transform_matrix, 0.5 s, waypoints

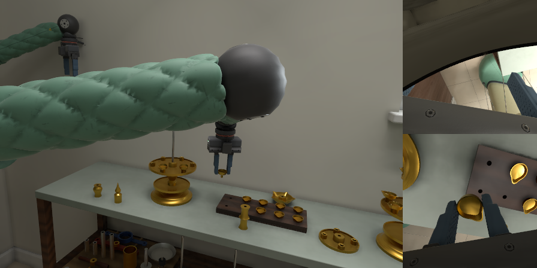R 828 -224 141, 0 0 -100, 83 -55 0, 33. L 562 521 431, 0 0 -100, 0 -100 0, 110. Base. Camera 150 -852 500, 65 72 -24, 75 -66 6
right matrix: 0.553 0.833 0.001 0.828 0.833 -0.553 -0.003 -0.224 -0.002 0.003 -1.000 0.141; gripper: 0.033
left matrix: 1.000 0.000 -0.003 0.562 0.000 -1.000 0.001 0.521 -0.003 -0.001 -1.000 0.431; gripper: 0.110
base: 0.000 0.000 0.000

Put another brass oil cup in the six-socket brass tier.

right matrix: -0.067 0.998 -0.004 0.809 0.998 0.067 -0.001 -0.158 0.000 -0.004 -1.000 0.179; gripper: 0.000
left matrix: 1.000 0.000 -0.002 0.562 0.000 -1.000 0.000 0.521 -0.002 0.000 -1.000 0.431
